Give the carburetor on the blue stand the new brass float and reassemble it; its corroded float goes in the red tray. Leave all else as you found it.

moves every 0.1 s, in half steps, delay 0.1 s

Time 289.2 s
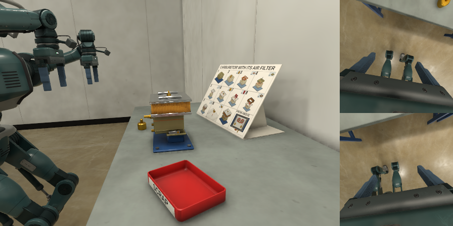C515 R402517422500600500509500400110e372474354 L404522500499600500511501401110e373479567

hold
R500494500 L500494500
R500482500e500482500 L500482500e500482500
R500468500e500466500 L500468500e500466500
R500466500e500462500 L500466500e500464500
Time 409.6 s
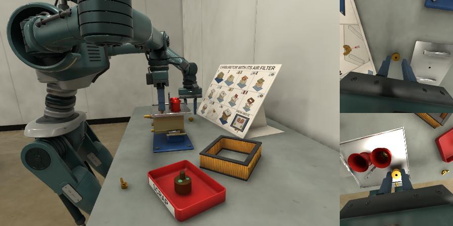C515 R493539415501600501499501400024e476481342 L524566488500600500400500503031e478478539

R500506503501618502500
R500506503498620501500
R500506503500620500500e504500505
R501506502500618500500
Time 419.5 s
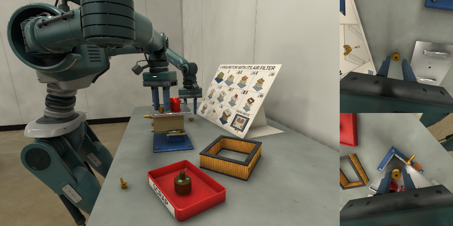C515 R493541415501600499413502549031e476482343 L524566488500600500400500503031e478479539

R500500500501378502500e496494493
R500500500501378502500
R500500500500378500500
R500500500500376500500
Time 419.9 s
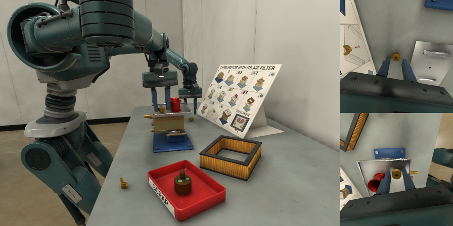C515 R493540415501600501407501463031e476481342 L524566488500600500400500503031e478478539

R500500500502378499500
R500500500503378500500e499494498
R498500501500378500500
R500500500500378500500
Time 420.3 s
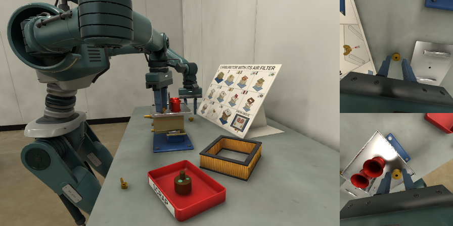C515 R493541415500600502470502405031e476481342 L524566488500600500400500503031e478479539

R498500501500378500500
R500500500500378500500e503496500
R500500500500378500500
R500500500500394500486
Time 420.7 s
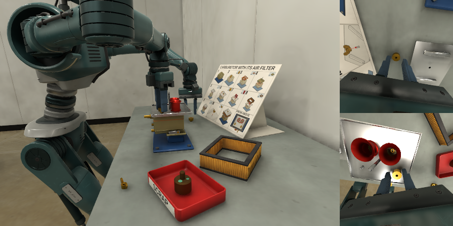C515 R493541416499600501554501416031e476481342 L524566488500600500400500503031e478478539

R500500500500476500500
R500500500500564500500
R497500500500612500500e499498498
R498500501500622500500
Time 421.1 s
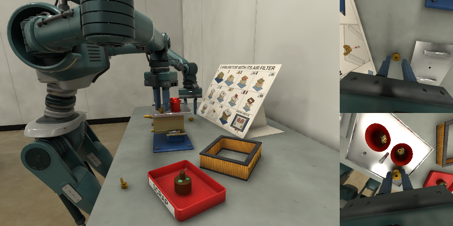C515 R494541415499600501562501422024e476481342 L524566488500600500400500503031e478478539

R498500501500620500500
R498500501501624502490
R498500501501622502500e500498500
R498500501500622500500
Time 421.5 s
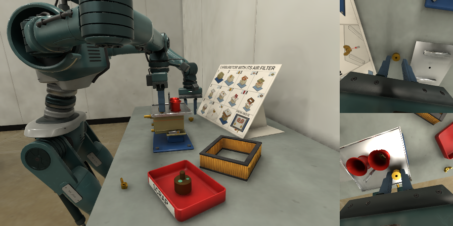C515 R494541415500600501491501400023e476481342 L524566488500600500400500503031e478478539

R498500501500624500500
R500500503500622500500
R500500503500622500500e503502503
R500500503500622500500
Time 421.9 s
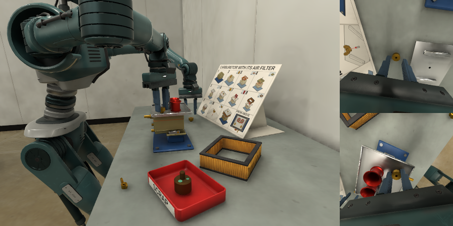C515 R493541415501600500417501444023e476482342 L524566488500600500400500503031e478479539

R500500503500624500500
R500500503500622500500e504496505
R501500504500624500500
R503500503500622500500
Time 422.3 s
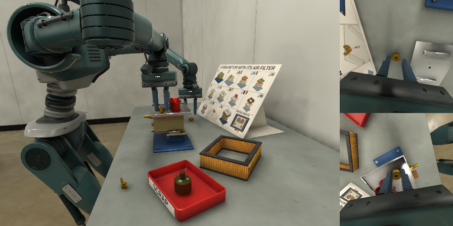C515 R493541415501600499404501528023e476482342 L524566488500600500400500503031e478479539

R503500503499622498500
R503500503499622498500
R501500502499622498500
R501500502499622498500e501500502
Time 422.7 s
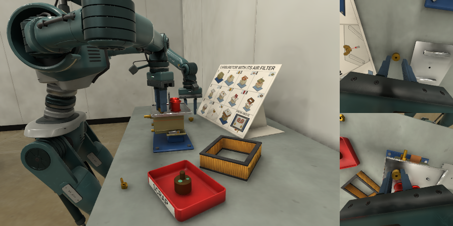C515 R493541415500600499470501596023e476483343 L524566488500600500400500503031e478479539

R503500500499624498500
R503500500497624500500
R503500500497624500500
R503500500497622500500e503500503
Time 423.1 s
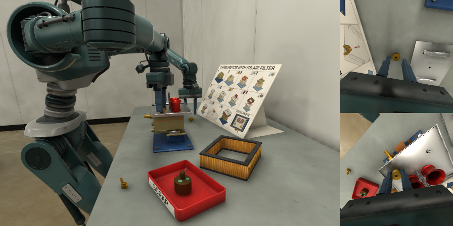C515 R493541415499600499555501583023e476484343 L524566488500600500400500503031e478478539

R500500500498622501500
R500500500498614501500
R500500500500572500500
hold
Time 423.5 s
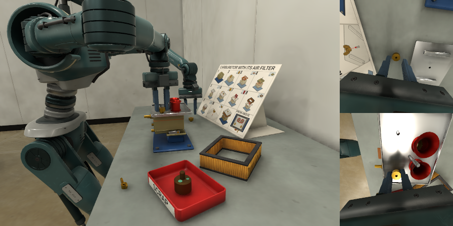C515 R493541415499600500599501516023e476484343 L524566488500600500400500503031e478478539

R500500500500504500500
hold
R500500500498492501510
R500500500500452500508e503490503
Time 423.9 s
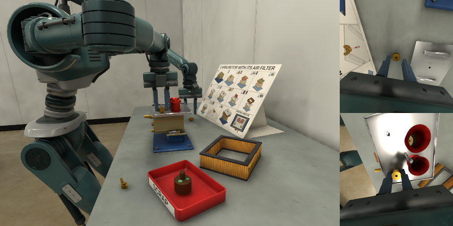C515 R493541415499600500599501511023e476484343 L524566488500600500400500503031e478478539

R500500500500408500500
R500500497500384500500
R499500498500378500500
R500500500501378502500
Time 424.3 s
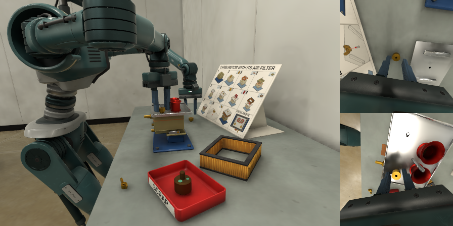C515 R493541415499600499579501561031e477483343 L524566488500600500400500503031e478479539

R501500502501378502500e501494502
R503500500500376500500
R502500499502378499500
R499500498500378500500
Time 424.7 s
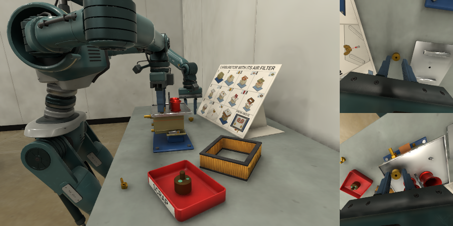C515 R494541415500600498503502600031e477482343 L524566488500600500400500503031e478478539

R500500500500376500500
R501500502500378500500e499492496
R501500502503378500500
R500500500501378502500
